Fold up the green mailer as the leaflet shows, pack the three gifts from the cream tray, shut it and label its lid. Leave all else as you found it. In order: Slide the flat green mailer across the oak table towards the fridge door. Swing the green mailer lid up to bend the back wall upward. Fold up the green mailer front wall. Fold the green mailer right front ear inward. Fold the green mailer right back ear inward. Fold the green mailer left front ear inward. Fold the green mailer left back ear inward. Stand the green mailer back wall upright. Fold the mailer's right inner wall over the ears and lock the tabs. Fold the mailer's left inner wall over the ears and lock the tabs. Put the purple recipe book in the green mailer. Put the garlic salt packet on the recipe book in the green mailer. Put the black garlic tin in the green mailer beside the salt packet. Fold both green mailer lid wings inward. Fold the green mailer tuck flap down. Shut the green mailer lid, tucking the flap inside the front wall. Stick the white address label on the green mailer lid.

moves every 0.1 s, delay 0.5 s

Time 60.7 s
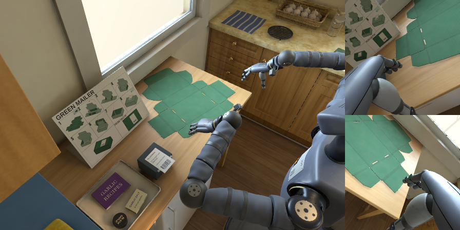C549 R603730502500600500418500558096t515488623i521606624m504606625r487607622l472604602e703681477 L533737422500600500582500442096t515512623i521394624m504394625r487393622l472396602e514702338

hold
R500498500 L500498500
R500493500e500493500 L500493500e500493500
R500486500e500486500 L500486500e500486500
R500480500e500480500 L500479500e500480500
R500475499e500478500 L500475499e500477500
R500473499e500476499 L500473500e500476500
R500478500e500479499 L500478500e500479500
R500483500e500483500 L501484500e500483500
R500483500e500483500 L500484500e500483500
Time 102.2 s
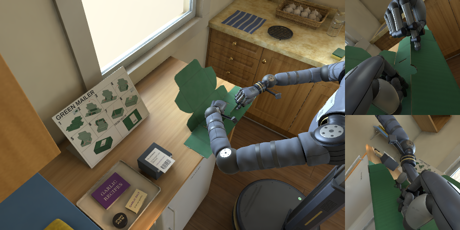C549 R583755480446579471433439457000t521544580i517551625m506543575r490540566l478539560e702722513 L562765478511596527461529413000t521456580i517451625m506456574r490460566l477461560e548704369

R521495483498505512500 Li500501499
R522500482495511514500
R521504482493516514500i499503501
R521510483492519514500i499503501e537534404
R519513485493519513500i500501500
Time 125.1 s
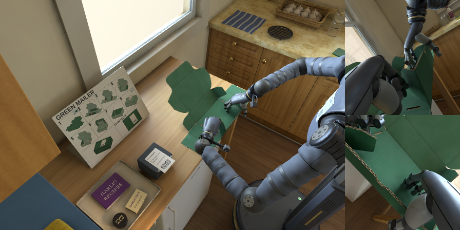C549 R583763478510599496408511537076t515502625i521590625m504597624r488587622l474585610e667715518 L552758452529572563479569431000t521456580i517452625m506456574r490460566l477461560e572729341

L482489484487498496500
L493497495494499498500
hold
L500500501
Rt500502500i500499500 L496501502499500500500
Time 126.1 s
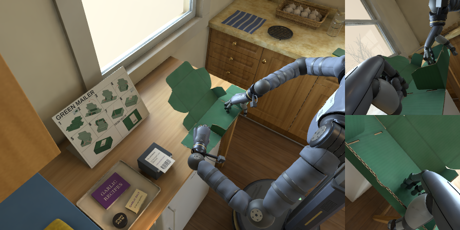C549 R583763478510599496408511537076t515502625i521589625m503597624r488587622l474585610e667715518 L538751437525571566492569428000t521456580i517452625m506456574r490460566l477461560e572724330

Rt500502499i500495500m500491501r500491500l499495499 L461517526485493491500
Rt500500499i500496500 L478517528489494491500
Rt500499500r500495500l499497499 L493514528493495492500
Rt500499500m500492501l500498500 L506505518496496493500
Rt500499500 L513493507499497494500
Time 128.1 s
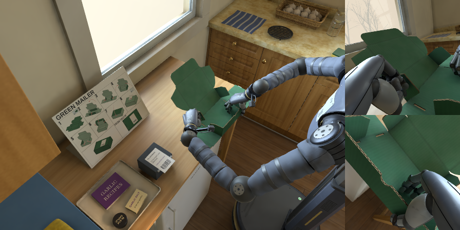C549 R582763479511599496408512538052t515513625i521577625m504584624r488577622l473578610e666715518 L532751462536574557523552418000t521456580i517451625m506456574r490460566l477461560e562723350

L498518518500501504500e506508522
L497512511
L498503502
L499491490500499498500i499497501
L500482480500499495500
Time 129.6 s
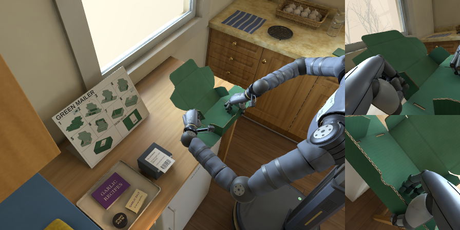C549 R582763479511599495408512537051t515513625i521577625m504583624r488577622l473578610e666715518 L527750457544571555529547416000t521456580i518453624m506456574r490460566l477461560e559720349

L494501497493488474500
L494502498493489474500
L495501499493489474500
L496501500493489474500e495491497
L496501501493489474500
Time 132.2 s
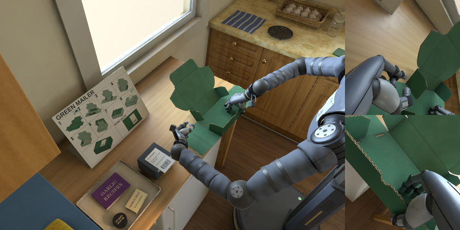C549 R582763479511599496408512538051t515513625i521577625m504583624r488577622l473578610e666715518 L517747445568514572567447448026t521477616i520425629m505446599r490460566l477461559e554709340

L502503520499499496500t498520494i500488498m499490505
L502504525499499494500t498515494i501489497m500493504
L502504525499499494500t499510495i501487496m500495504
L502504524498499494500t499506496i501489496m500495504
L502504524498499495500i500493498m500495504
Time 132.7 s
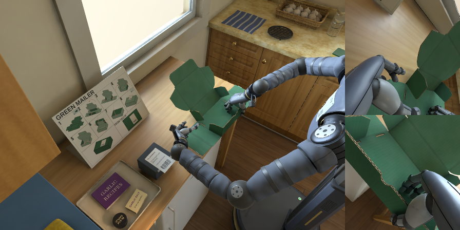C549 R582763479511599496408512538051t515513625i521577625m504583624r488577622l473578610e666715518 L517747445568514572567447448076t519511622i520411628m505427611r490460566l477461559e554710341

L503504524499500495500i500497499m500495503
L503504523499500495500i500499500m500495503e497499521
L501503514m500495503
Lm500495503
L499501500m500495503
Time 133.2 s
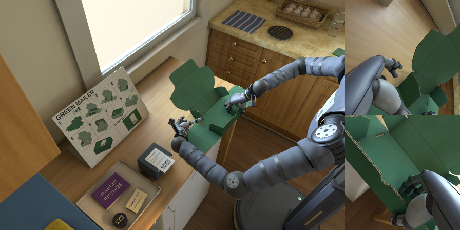C549 R582763479511599496408512538051t515513625i521577625m504583624r488577622l473578610e666715518 L519749458568508573562439450096t517531614i521393624m504416618r490460566l477461559e553711352

Lm500495502
Lm500494502
hold
Lm500497501
hold
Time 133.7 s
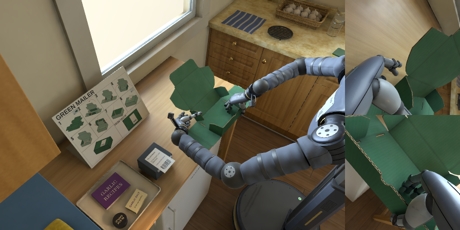C549 R582763479511599496408512538051t515513625i521577625m504583624r488577622l473578610e666715518 L520750466568506573558435451096t517532613i521392623m504407623r490460566l477461559e552711358

hold
L508500509
L516499518
L521499521
L519498517501500501500
L517497506504500504500
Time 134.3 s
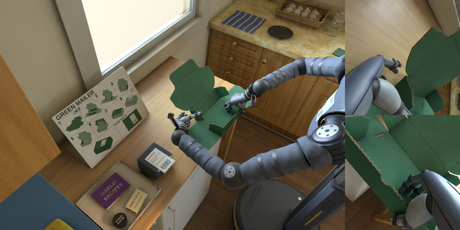C549 R582763479511599496408512538051t515513625i521577625m504583624r488577622l473578610e666715518 L520750466568506573558436451096t517532613i521391623m504400625r490460566l477461559e552711358

L516496496507500508500
R502506499 L515499489510500512500
L514501488512500514500
L514504489514500515500
L513506490514500516500i500501500
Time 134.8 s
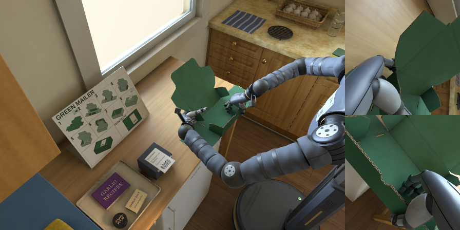C549 R582763479511599496408512538051t515513625i521577625m504583624r488577622l473578610e666715518 L529749473568506573560438449096t517532613i521391623m504400625r490460566l477461559e553713359

L512506491512500513500
L509505492508500509500i500502501
L505503495504500505500
Li499506502
hold
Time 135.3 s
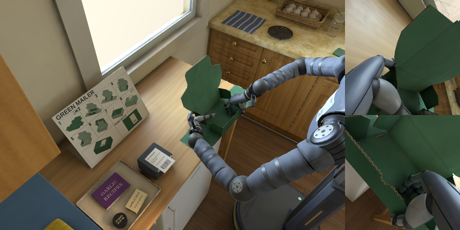C549 R582763479511599496408512538051t515513625i521577625m504583624r488577622l473578610e666715518 L537750467566507575572468439096t517532613i522391623m504400625r490460566l477461559e563724349

hold
Li499504502
Li499506502
L500501499i499505502
L500501498501500501500i500497499
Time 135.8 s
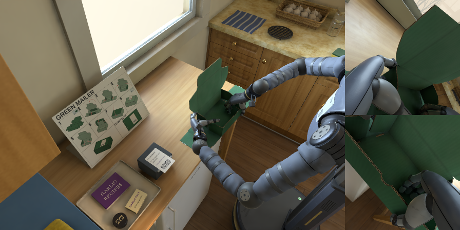C549 R582763479511599496408512538051t515513625i521576625m504583624r488577622l473578610e666715518 L539751465565507575575479437096t517532613i521395624m504400625r490460566l477461559e568728347

L501502498503500503500i501486495
L501504499504500505500i502484494
L501505500505500506500i502485493e509508504
L501505500507500507500i501493497e511509506
L500505499508500508500i500503501m499502500
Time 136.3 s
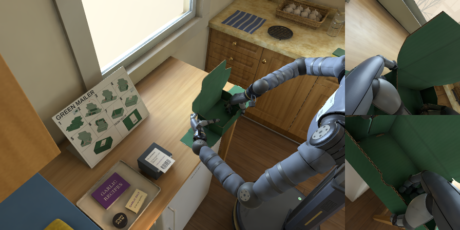C549 R582763479511599496408512538051t515513625i521577625m504583624r488577622l473578610e666715518 L539751464565507575575480437096t517532613i520399626m504400625r490460566l477461559e569729347

L501505499506500507500t498498502i499508504m499503500
Lt492496502i499508504m500505500
Rm500500501 Lt487495502i499505503
Lt483499499i499508503m501505501
Lt481498499i499508503m502503501
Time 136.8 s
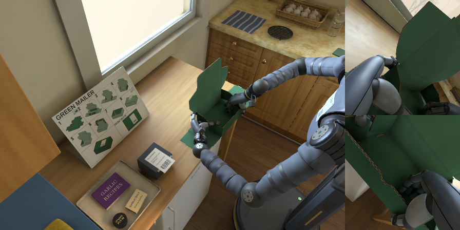C549 R582763479511599496408512538051t515513625i521577625m504583624r488577622l473578610e666715518 L540752464565506576576496436096t522532614i522383619m504399625r490460566l477461559e574733350

Lt481498499i499508503m502501501
hold
Ri500501501m500499501r500498500l500499500 Lt488499500i501493497m499496499
Lt489498501i503487495m499497499
R502505499 Li503488495
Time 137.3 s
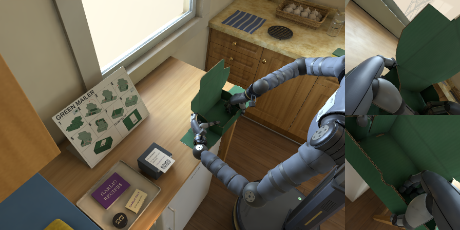C549 R582763479511599496408512538051t515514625i521577625m504583624r488577622l473578610e666715518 L540752464564507576576498436096t523529615i521394624m504403626r490460566l477461559e575734350

R503499499t500501500m500498501l500499500 L500506501t488497501i503490496
R504490498t500490500i500513500m500507501r500517500l500511500 Lt486498500i501495498
R505474497501500502500t500497500i500505500m501500500r500509500l500510500e499490507 Lt485498500i499501500
R506461497503500506500t500490500i500511500m500507500r500514499l500513498 Lt483498500i498506503m499502501
R507456498503500508500t500494499l500507498 Lt482497500i497510504m499504501
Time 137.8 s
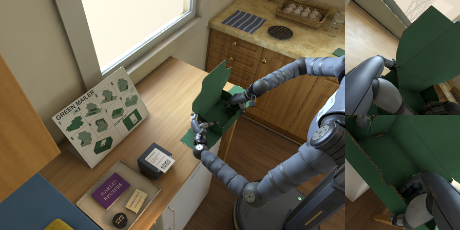C549 R582763479511599496408512538051t515514625i521577625m504584625r488575622l473577609e666715518 L540752464564507576577498436096t523529616i522387621m504400625r490460566l477461559e574734350

R506458498503500508500m500505500r500505500l500504499 Lt481497500i497512504m500501500
R503474499l500502499 Lt480497499i497513504
Lt479496499m501499499
R499500501500500500500
hold
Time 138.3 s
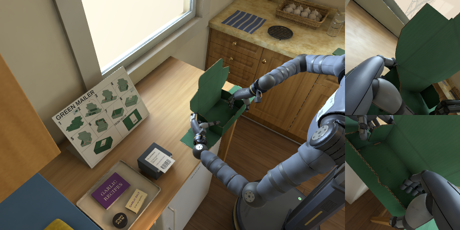C549 R585748477504600498408505538068t515505625i521589626m504589626r488589621l472591608e667711521 L540752464564507576577498436096t522529616i522389622m504400626r490460566l477461559e574734350

hold
R501489504500492502500t500506501i500498500m500496500r500496500l499497500
R504477509499483504500t500507501i500491500m500495500r500490500l499496500
R506479514499476505500t500506500i500491499r500496500l499497500
R506489516499472506500i500493500m500495500r500495500l499501499
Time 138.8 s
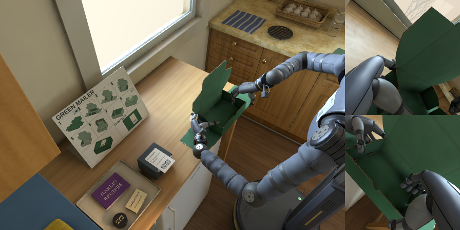C549 R586741477500600500407500538073t515503624i521591626m504591626r488591622l473590609e667709522 L540752464564507576577498436096t518529615i519400626m504400625r490460566l477461559e574733350

R506495518498470506500t500502500i500497500m500495500r500497500l499503498
R506496518498470507500t499500500i500499500m500499500l499501498e538474511
R507496519498471508500t500509499i500495499m500498499
R509497520497472510500t500503500i500500499m500498500l500504498
R512498521496475512500t500506500i500497500m500497500l500501499
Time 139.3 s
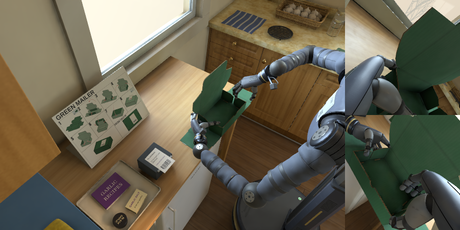C549 R588734482493600499400493507059t515509624i521582625m504585626r488585622l473582611e680701529 L540752464564507576577497436096t518529615i519401626m504400625r490460566l477461559e574733350

R514500521495479513500t500498500i500502500m500499500
R518502520494485515500e535504492
R523505518491493518500i500502500e543509486
R527508517490499519500t500499500e545505484
R525510514491504517500
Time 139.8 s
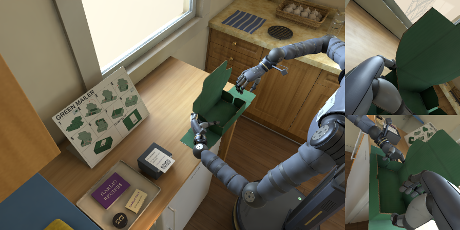C549 R593731491480597488413476457050t515514624i521579625m504581625r488581622l473585609e698689532 L540752464564507576577497436096t518529615i519401626m504400625r490460566l477461559e574733350

R521513509492508514500
R518515506493509512500
R517516504494509512500
R516518502495511512500
R516521501496512511500
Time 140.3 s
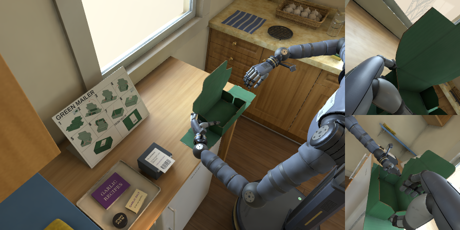C549 R604733500453584472430445454053t515513624i521580625m504581625r488581622l473583609e719691526 L540752464564507576577497436096t518529615i519401626m504400625r490460566l477461559e574733350

R517522501497513510500
R519528499497516512500
R522537498497521514500
R525543497497525515500
R525544496497526516500
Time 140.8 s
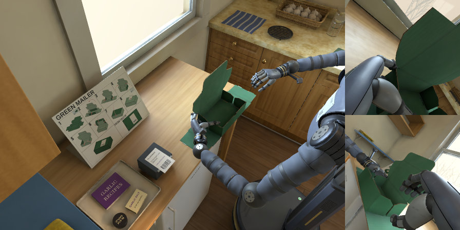C549 R613741502431568476437426474053t515513624i521580625m504581625r488581622l473583609e734701512 L540752464564507576577497436096t518529615i519401626m504400625r490460566l477461559e574733350

R519546498498523514500e473542408
R510549501498518511500e456537428
R499548505498511507500e450531457
R490543507e453525484
R489528507e469515499
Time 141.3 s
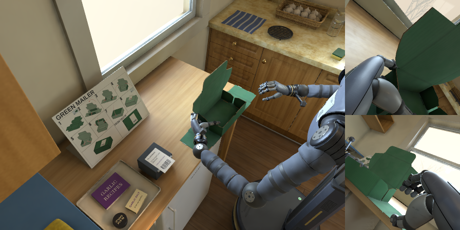C549 R625759502411546504454411500053t515513624i521580625m504581625r488581622l473583609e741728468 L540752464564507576577497436096t518529615i519401626m504400625r490460566l477461559e574733350

R494512504500500500500e487506502 Lt487501498i503489497
Lt488500499i506486495
Lt489498500i508484494
Lt488497501i507487494
Lt486497500i503488494
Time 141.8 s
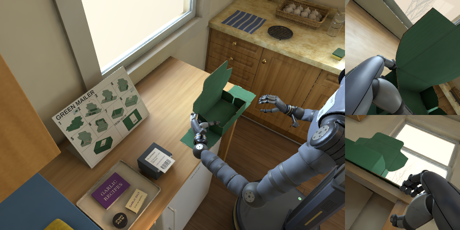C549 R626780505409536519466407509053t515513624i521580625m504581625r488581622l473583609e719742447 L540752464564507576577497436096t518529615i519401626m504400625r490460566l477461559e574733350

Lt485497500i497497498m499500501
hold
hold
R491500507
R483499514 Lt487500499i497513505m501502500
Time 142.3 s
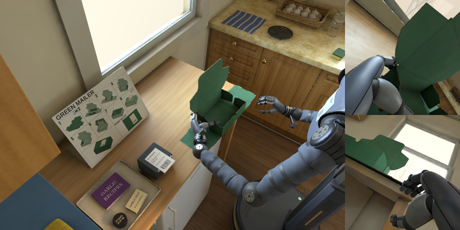C549 R626781505409535520466407509053t515513624i521580625m504581625r488581622l473583609e719742447 L540752464564507576576498436096t522529616i527381618m504399625r490460566l477461559e574733350

R480498517 Lt487499500i496517506m501503499
R482497516499499499500 Lt486498500m501502499
R488490511499498498500 Lt484497501m500499500
R494482506500498498500 Lt483497500
R500478502500497496500 Lt490500499
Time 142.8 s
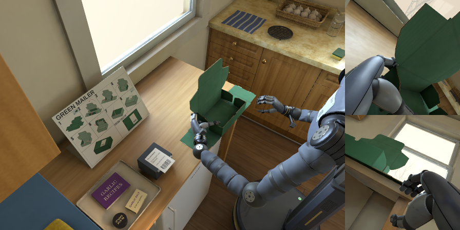C549 R623780507409535520466406509053t515513624i521580625m504581625r488581622l473583609e716743450 L540752464564507576577498436096t521529615i522387621m504400626r490460566l477461559e574733350

R501474502500495494500e518493506 Lt500505497
R500469502500490490500r499503500e523489517 Lt503505498
R497464501500485487500e530482535 Lt505506497
R494463498501484485500e533475552 Lt502504498
R491464495502485486500e528469560 Lt501506497
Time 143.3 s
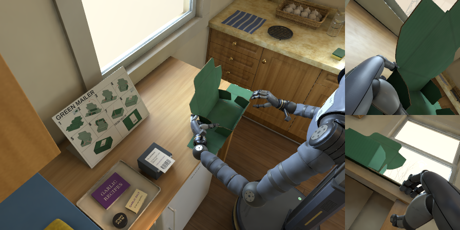C549 R618774512409539516462408509052t515513624i521580625m504581625r488579622l473583609e718743454 L540754464564507576576499436096t506525616i519406627m504400625r490460566l477461559e575734351

R488466491504487487500e521466560 Lt499503498
R486467488505489489500e512464558
R483471484506491490500
R480474481506492491500
R478477478506492492500
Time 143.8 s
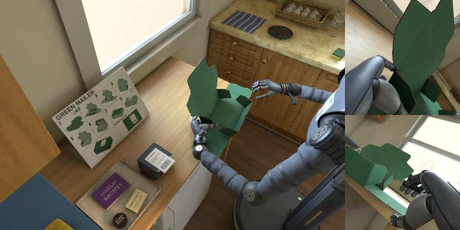C549 R616757511419559496441419495052t515513624i521580625m504581625r487582622l473583609e732732474 L540754464564507576576500436096t510528616i519406627m504400625r490460566l477461559e575734351

R479481478506492493500 Lt499501499
R483488483506493494500e477467542
R489496491504494495500e482482524
R502505507501496498500
R515512522499497502500
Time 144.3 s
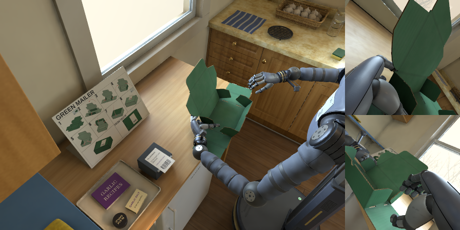C549 R606742502433574491429433476052t515513624i521580625m504581625r487582622l473583609e732712506 L540754464564507576577500436096t510530614i519406627m504400625r490460566l477461559e575734351

R521518531497496504500
R520521536497495504500
R512525540498494503500e489525487
R499527541499492503500e472522501
R486522539499489502500
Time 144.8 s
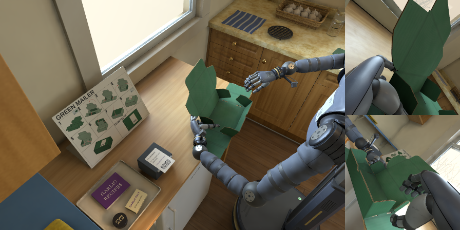C549 R604742501439578489428439466052t515513624i521580625m504581625r487582622l473583609e728707513 L540754464564507576576500436096t509531613i519406627m504400625r490460566l477461559e575734351

R474510534501488500500
R473501526502491499500
R485499513501495499500
Lt501499501
Lt503498502
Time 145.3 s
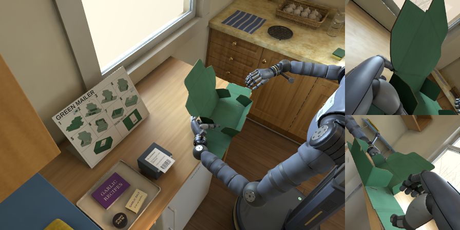C549 R608754521436573477438433459052t515513624i521580625m504581625r487582622l473583609e719721507 L540754464564507576577500436096t509531613i519406627m504400625r490460566l477461559e575735351

Lt501499501
hold
R499500500 Lt498501499
Lt499502499
R500499500
